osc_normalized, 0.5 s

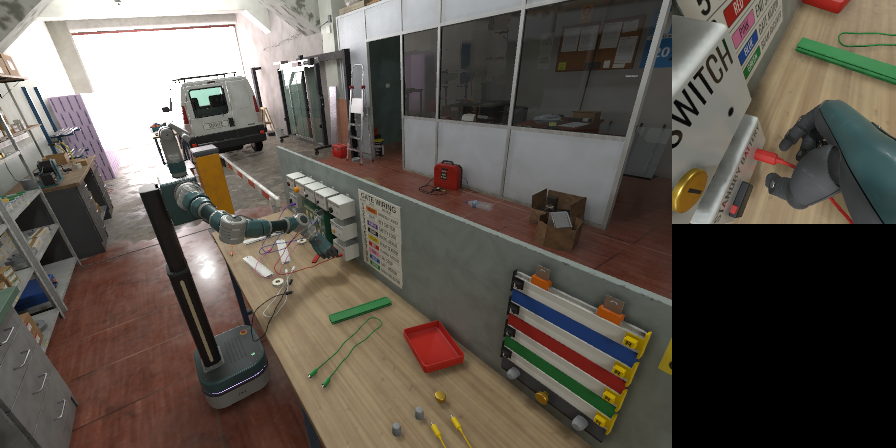R 575 -494 968, 55 17 -82, 1 -98 -20, 16, tips 15 26 124, 15 70 125, 6 44 73, -10 41 63, -22 40 58. Base. Camera -1 -1700 1763, 40 81 -44, 86 -49 -11

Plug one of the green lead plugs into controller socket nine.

[-0.198, -0.003, 0.166, 0.000, 0.000, 0.000, 0.70, 0.000, 0.000, 0.000, 0.002, -0.007, 0.003, 0.000, 0.000, 0.010, 0.000, -0.005, 0.012, 0.003, -0.001, 0.009, -0.002, -0.001, -0.002]
